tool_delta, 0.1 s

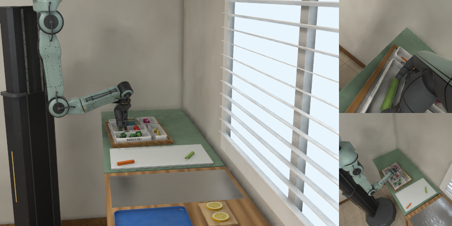R -273 700 2421, 0 100 0, -22 0 97, 52, tips 20 7 148, 20 104 150, 8 53 80, -13 50 72. Base. Camera 743, 0 25 97, 100 0 0

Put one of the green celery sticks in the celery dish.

R501500501500500500485t500504500i500496500m500500500r500499501 B500500500
